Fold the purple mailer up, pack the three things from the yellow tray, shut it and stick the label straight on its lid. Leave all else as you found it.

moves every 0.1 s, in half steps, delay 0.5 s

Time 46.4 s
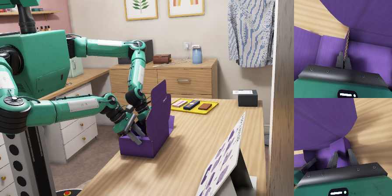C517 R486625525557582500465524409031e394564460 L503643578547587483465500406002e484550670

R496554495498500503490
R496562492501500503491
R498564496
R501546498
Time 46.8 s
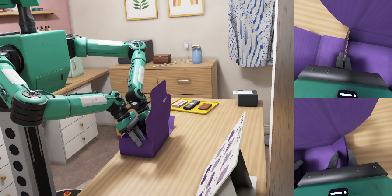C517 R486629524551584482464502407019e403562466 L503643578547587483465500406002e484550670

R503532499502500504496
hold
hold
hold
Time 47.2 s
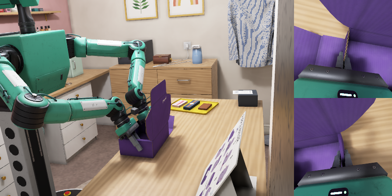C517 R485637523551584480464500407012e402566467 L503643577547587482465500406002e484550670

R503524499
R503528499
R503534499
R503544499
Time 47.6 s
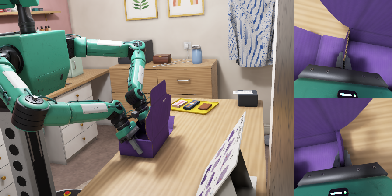C517 R485638523550585481464500407009e402567467 L503643577547587482465500407002e484550669

R502552501
R502554501
hold
hold
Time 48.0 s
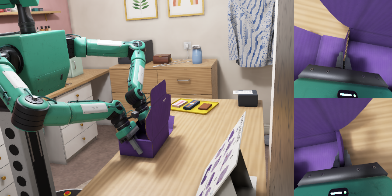C517 R485638523550584481464500407009e402567467 L503643577547587482465500406002e484550669

R504532501499500497495e488504492 L504508501500500500518
R504518501499500497495 L503502499
R504512501501500498495 L502490501
R504510501 L503468502e505472493
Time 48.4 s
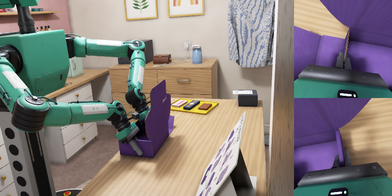C517 R485639523549585481464500407010e402568467 L503643577547587483465500406002e484550669

L501432503e505450506
R503510499499500497500 L500408507500500500496e504436515
L503420514498500503500e501444520
L510450524498500511483e497460525
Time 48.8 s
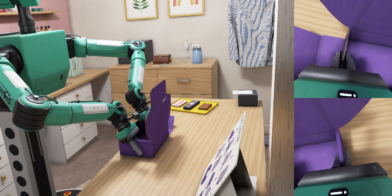C517 R485639523548585481464499407009e403567467 L503642577546587483465500406020e484550670

L521472544494500523500e491468548
L529484564492502533500
L533492579488504538500
L535502583487506537500
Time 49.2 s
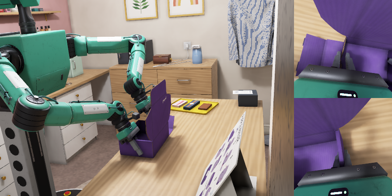C517 R485639523549585481464500407009e403567467 L503625579546587482464499407016e484539675

R503510499 L535518590485506536500
L532534595486506534500
L525558583495506528500e485526529
L516580565506506519500e501526496
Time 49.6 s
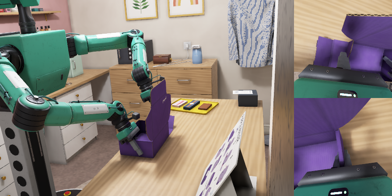C517 R485639523549585481464500407009e402567467 L508620593524594475465485408000e480534691

L504594529518504512500e521524456
L496592499522504508500e532526430
L490568469518502503500
L484542453510500500500
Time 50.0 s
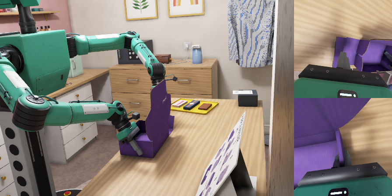C517 R485639523549585481464500407009e402567467 L514626610503595468466471411000e474539705

L481522450506500499500
L485510455
L488504460496500502500
L491500467491500503500
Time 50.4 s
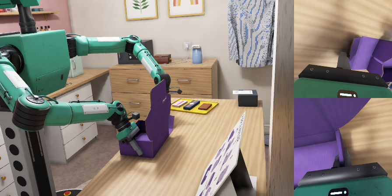C517 R485639523549585481464500407009e402567467 L513643611496598480465480408000e478545695

L495490479481500504500e496496512
L495476482471500504500
L496464481465496498500
L497460473462492491500
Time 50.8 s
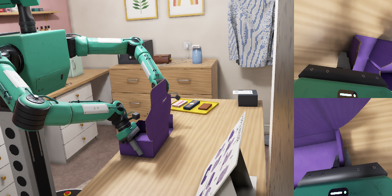C517 R485639523548585481464500407009e402567467 L509645601497598482465482408000e481547688

L499460463463490487500
L500462454464488485500
L502468451468484483500
L502468455472484481500
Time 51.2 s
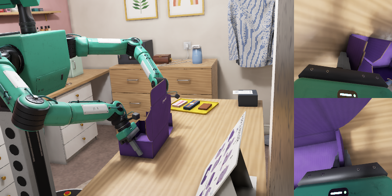C517 R484639522548585481464499407009e402567467 L508640599496594466467466412000e478547695

L500468461477486484500
L503470468482490488540
L505482482490494493500e503506492
Le505496493
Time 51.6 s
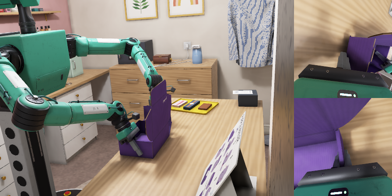C517 R485639522548586481464499407009e402567467 L508632590511583445470450419000e475548702

hold
L501506498
L495508482502496494500
L488510465505494489500
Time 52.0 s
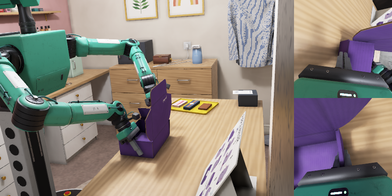C517 R485639523549586482464501407009e402567467 L508625584523574437470443423025e474549703

L487510459511492484500
L486510461517494483495
L493514475524496483500
L498516489532498486500e528490432
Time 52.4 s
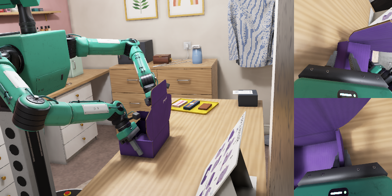C517 R485639523548585481464500407009e402567467 L507625582525573437470444423040e474550702

L501518498536500486500
L503518499539500486496
L503520499538500487500
L503524499537500489500
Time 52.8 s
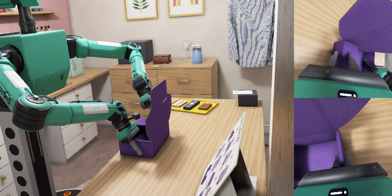C517 R485639522548586481464500407009e402567467 L504626575537576447468457416035e477556694

L502536501530500492500e516494428
L505546503519500494490
L506552509508500498490
L503554509503502502490
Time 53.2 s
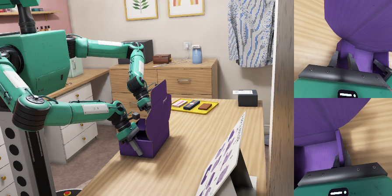C517 R485639522548586481464500407009e403567467 L504628574546583468465484408031e481553682

L504556512502502504490
L503560507499500504495
L502546504501500503500
L502536501501500503495
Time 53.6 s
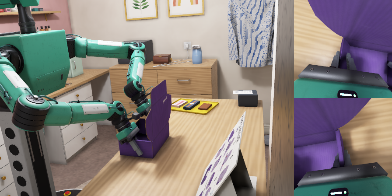C517 R484639522548586481464499407009e403567467 L504633575551584481465500406023e483553673

hold
L501528498
L501532498e502506480
L501538498e501510477
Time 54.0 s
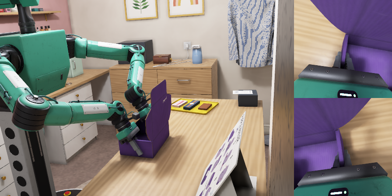C517 R484639523548586481464500407009e403567467 L505640576551584481465500406013e482557673

L501548498e500514478
L501556498e498524479
L501556498
hold
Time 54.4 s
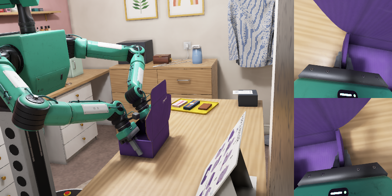C517 R484639523548586481464500407009e403567467 L505640577551584481465500406010e482557674

hold
R507508500 L504538498
R510506500 L507528497
R511506498 L508518496498502499500
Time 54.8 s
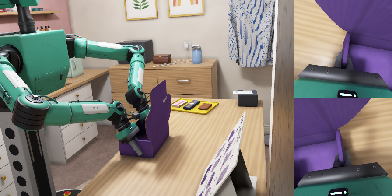C517 R484639523548586481464500407009e403567467 L505641577549585482465500406010e482557673

R511504498501500496515 L509508497498502499515
R509500497 L509504497
R506494499 L504498501
R500470500498500499500 L499472504e505478496
R493440503 L495442507500500500500e507462500
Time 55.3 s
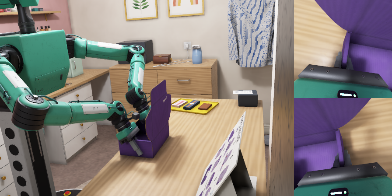C517 R484639523548586481464500407009e403567467 L505641577549585482465500406010e482557673

R487412505501500503500 L486414510501500503500e508444506
R475404507503500507516 L475404515503500507516e506440512
R453406504505500513500 L462408534505500513500e502440526
R436424502506500519500 L451426549506500519500e497450529
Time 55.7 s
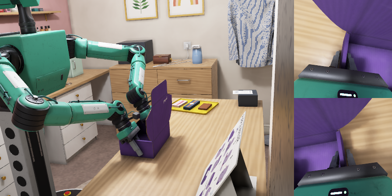C517 R485638522549585481464500407024e402566466 L505640576549585481464500407025e483555674

R453456501505500513500 L465458537505500513500e499466516
R484486501 L487488515
R501504498501500503500
hold
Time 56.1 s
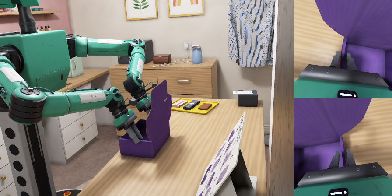C517 R481619523546587482464500407040e401555462 L502621578546587482464500407039e483544680

R503506502
hold
hold
hold
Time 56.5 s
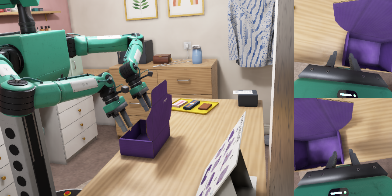C517 R472610523540590485464500407040e398551459 L495613584540590485464500407041e482540684

hold
B500504497
B499517487
B499533474
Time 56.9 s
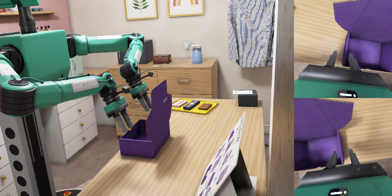C517 R473611523539591485464500407040e398551459 L495613584540590485464500407041e482540684

B499546465
B499548463
L507508497 B499542466
B499527475
B500510488
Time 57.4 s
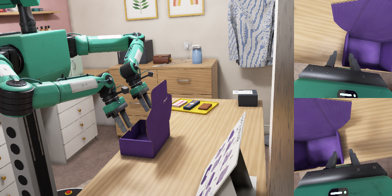C517 R471611524539591484461500408040e395552464 L496613585540590484460501408041e487540686

hold
hold
hold
hold
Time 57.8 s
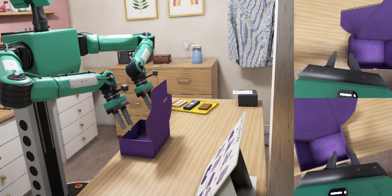C517 R471611532537591480452499412040e387552476 L501614589537591479452500412041e500540688

R505502506
hold
hold
hold
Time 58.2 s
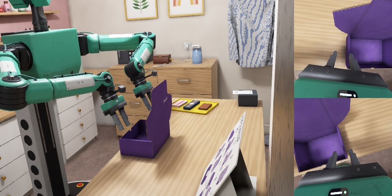C517 R469611529537591480452500412040e386552476 L500613587538590480452500412041e501540687

hold
R504502501500496500495 L506504509500500500516
R506498495502474501500 L519504542501506503500
R507494490501448503497 L533504579501510506529
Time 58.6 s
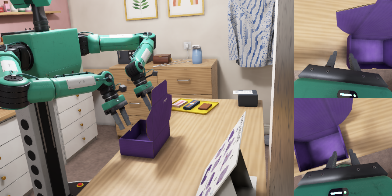C517 R469611530537591480452500412040e387552476 L500613588537590480452500412041e501540688

R506490485501436503500 L539502598503514507500e478482599
R506490485502436504500 L536504593503518507508e474478587
R508488478501438506500 L536504581505520506500
R510484475498440506500 L534504574507522507500
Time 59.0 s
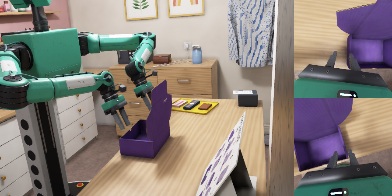C517 R470610530538591483459500409035e385551475 L501613591537591479450500413057e500540691

R507484473497440508500 L532506566509526508500
R506478467496436509504 L533504557510530510500
R507470459492430512500 L535504544515534513500
R507466451488424514506e499466497 L538504533521538515500
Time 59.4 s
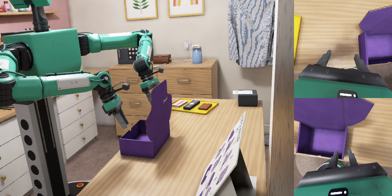C517 R470607526539592502504500400032e377546471 L509613610530593477440500420077e494536713

R508462447485422514500 L541504528524544514500
R505462447484426516504e503480499 L543504525525548513500e518480464
R503466456484436516500e520474506 L547504527524548511500
R503472463486448513500e517472504 L548502533520550509500
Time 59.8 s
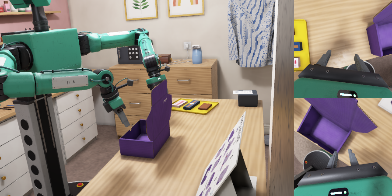C517 R471602519529595515548499412036e375542470 L515613622518596480424500434077e490535722

R503482475490466508500 L546504542514552505500
R502492487494482505500 L548504550508556503500
R502500494 L551506567504564501500
L555510582501572498500
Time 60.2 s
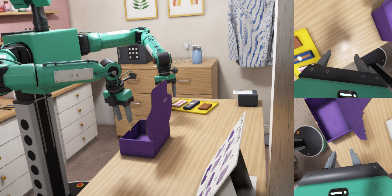C517 R472593508511598515586499449045e380536472 L524613628504600493407501463077e493532716

L559512594501576498500
L561514598501572498500e478498538
L562514594500552500500e485500529
L560518585500532500500e488504521
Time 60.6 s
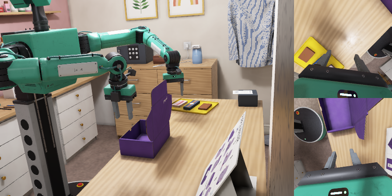C517 R472590505504599512593500464045e382534473 L533613638499600500400499504077e492532717

L557524576e491504513
L556532570e498506506
L559536563
L555536555
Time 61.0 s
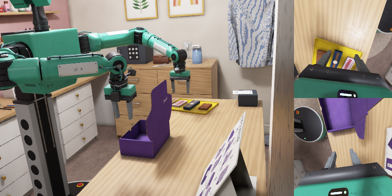C517 R471591504504599511593500464045e382534473 L545615658500600500413500550077e488534725

L537526535501502498500
L515512513
R502502501
hold
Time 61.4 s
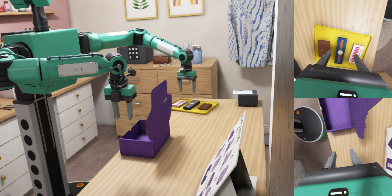C517 R472591504504599511593500463045e382534473 L557620673499600500416500555077e488536726

hold
hold
R504502501
R504502501 L504506501
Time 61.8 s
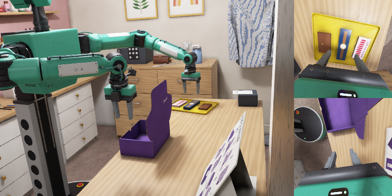C517 R471590504504599511593500463045e382534473 L561623678500600500417500556077e488538725

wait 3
L501546498500500500497
L499586497
L499592497
R504502501500498500500 L504572498500500500497e507518483
L503552499e507510486
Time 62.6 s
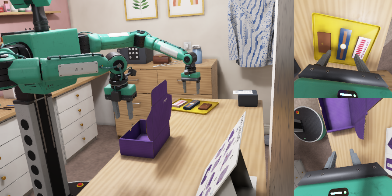C517 R472590504504599511593500463045e382534473 L561623678500600500417500556077e488538724

R502502501 L503538499500500500497
L502524501
L503512502498500499497
hold
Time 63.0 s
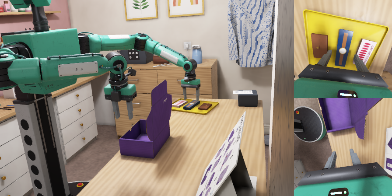C517 R472590504504599511593500464045e382534473 L561638677500600500417500556071e490545720

L504504501500500500497
hold
L503504499499500502497
hold
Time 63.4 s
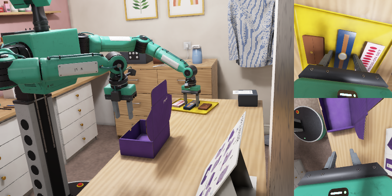C517 R472590505504599511593500464045e382534473 L560644677500600500417500556065e491547719

L503506502500500500497
hold
L503504499500500500497
L503504499
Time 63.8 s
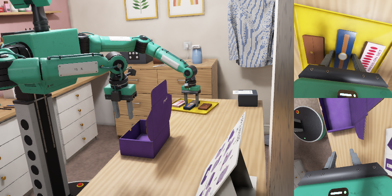C517 R472590504504599511593500464045e382534473 L561644677500600500417500556059e491547719

L504504501500500500497
hold
L502506501500500500497
L502506501
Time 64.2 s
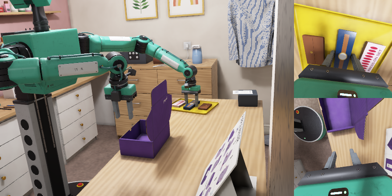C517 R472590505504599511593500464045e382534473 L561644677500600500417500556053e491547719

L502504501499500502497
hold
L504502501500500500497
L504488501
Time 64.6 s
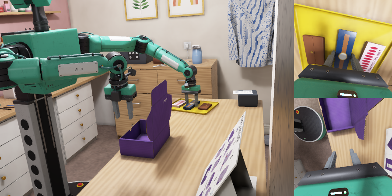C517 R472590505504599511593500464045e382534473 L561644677500600500417500556047e491547719

L504472501
L502462501
L502466501
L503480499
